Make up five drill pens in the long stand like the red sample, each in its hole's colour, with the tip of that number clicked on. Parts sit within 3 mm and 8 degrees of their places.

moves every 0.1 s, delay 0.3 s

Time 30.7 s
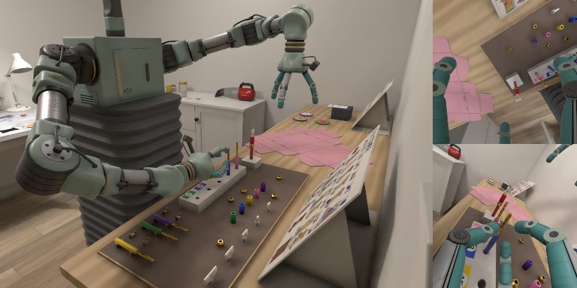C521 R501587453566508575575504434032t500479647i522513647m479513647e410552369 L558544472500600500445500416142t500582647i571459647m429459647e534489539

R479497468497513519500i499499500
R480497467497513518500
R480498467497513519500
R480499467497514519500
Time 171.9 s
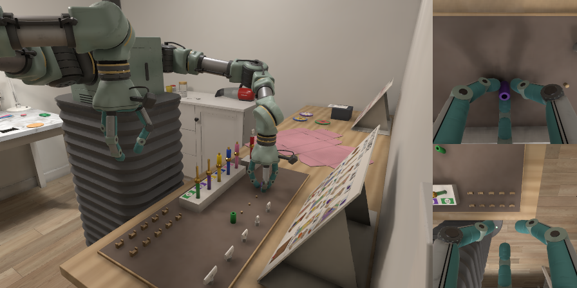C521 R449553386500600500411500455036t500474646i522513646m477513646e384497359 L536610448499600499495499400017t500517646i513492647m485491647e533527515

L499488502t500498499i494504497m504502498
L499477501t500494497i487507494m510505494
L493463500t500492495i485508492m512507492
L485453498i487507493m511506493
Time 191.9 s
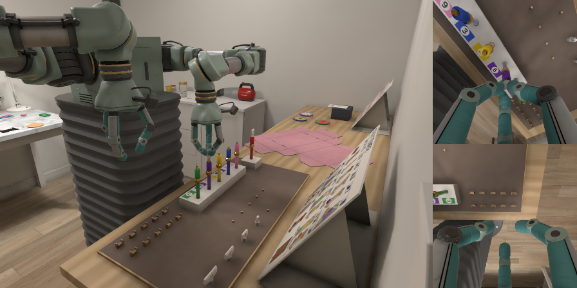C521 R450553386500600500411500454036t500474646i522513646m477513646e385497359 L492576440502600497581496442001t500513646i505497645m494496645e529514500

L500517502t500480488i488516489m512512490
L500516502t500482490i481511485m518510486
L500513502
L500506502
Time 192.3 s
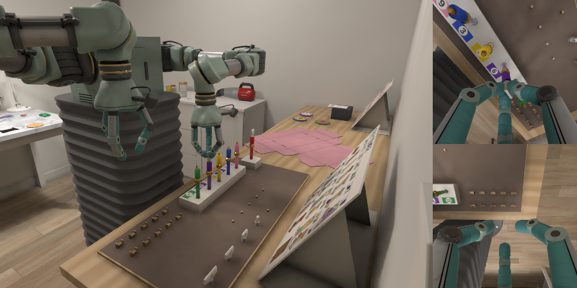C521 R449553386500600500411500454036t500474646i522513646m477513646e385497359 L492578440503600496581495442001t500513646i505497645m494497645e529516501

L500501502
L500496502
L499492502
L499490502
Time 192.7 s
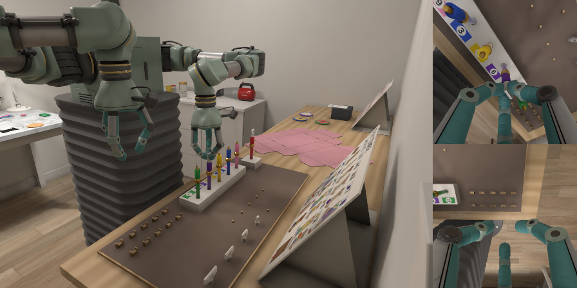C521 R450553386500600500411500454036t500474646i522513646m477513646e385497359 L492579440503600496581495442001t500512645i505496644m494496644e529516501

L498489502
hold
hold
hold
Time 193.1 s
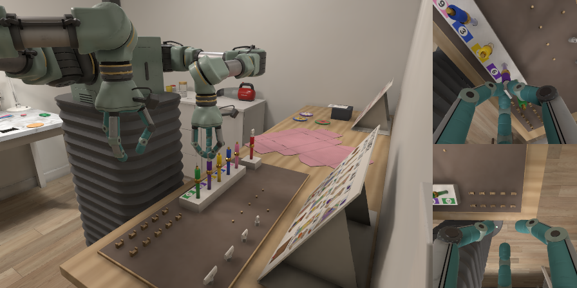C521 R450553386500600500411500454036t500474646i522513646m477513646e385497359 L492577440502600497581496442001t500512646i504496644m494496644e529514500

hold
hold
L500503502
L500506502
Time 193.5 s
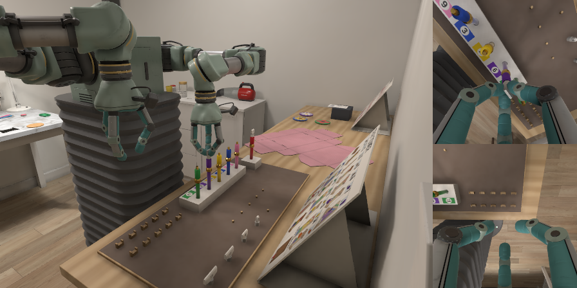C521 R450553386500600500411500454036t500474646i522513646m477513646e385497359 L492576440502600497581496442001t500512646i505496644m494496644e529514500

L500507502
L500505501
hold
L500500501
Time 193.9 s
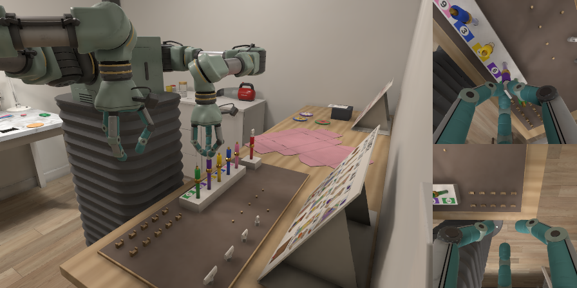C521 R450553386500600500411500454036t500474646i522513646m477513646e385497359 L492577440502600497581496442001t500512646i505496644m494496644e529515501

hold
hold
R512498505500506500500 Lt500491496i490507494m509506494
R525498508500513500500 Lt500500499i499500500m501500500
R538501511500519500500 Lt500501500i501499500m499499500
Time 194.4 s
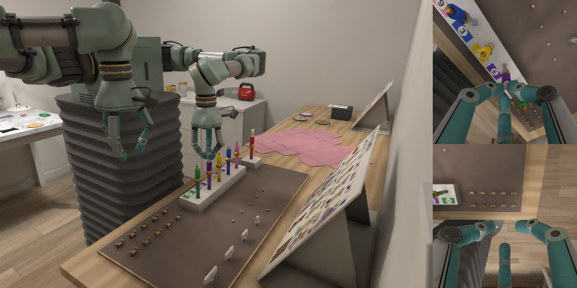C521 R450553386500600500411500454036t500474646i522513646m477513646e385497359 L492579440502600497581496442001t500512646i505496644m494496644e529516500

R544506512500521500500 L500497502t500502500i502499500m498499500
R546511513500522500500 L500488502t500503499i503499499m497499499
R546513513500523499500 L500477504500502500500t500508500i510495500m492496500
R545515513500523499500 L506466514500507500500t500512500i514493501m488494501
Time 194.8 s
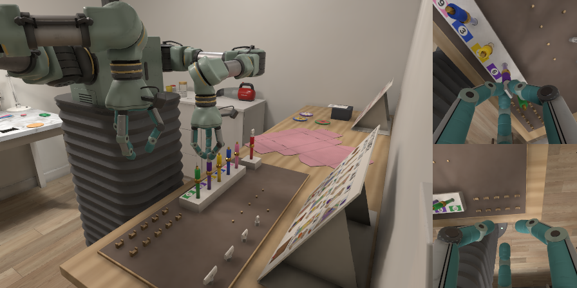C521 R458553388500600500405500468036t500474646i522513646m477513646e397497360 L492578440503600497581496442005t500514646i506495645m492495645e529515501

R544515512500523499500 L512462528500512500500t500509501i513494502m489494502
R544517513500523500500 L520464543500517500500t500504501m492496502
R544518513499523500500 L525469553501519500500i504498501
R544519513499523499500 L528475559501520500500i502499500
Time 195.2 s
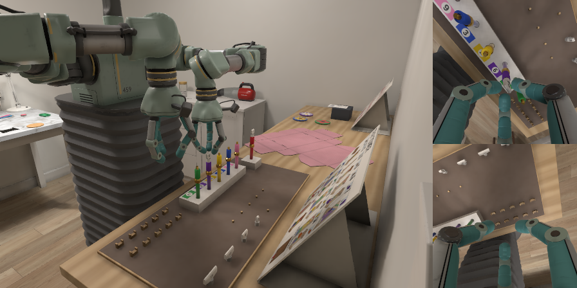C521 R474558392500600501400500495036t500474646i522513646m477513646e413500362 L493571442502600497579496438025t500524646i516490645m484490645e530508504

R543520512499523499500 L529478561501520501500m499499500
R542521511500523499500 L528481562501520501500
R541523511500522499500 L528483562502520500500i501500500
R540524511500522499500 L528485562502520500500
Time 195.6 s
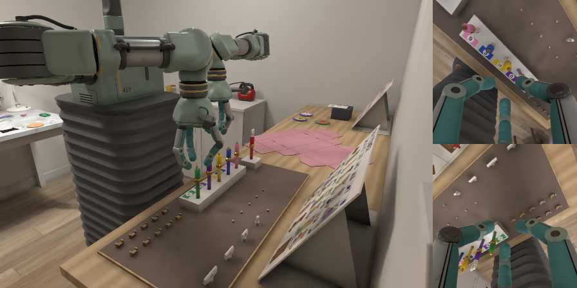C521 R490565396500600500403500523036t500474646i522513646m477513646e428505368 L502561460502600497563496422034t500526647i522487646m478488647e535500526

R539525511500522499500 L529487561501520500500
R538527510500523500500 L529489561501521500500
R537529510500523499500 L529490561501521500500
R535531509499523499500 L529491562502521500500
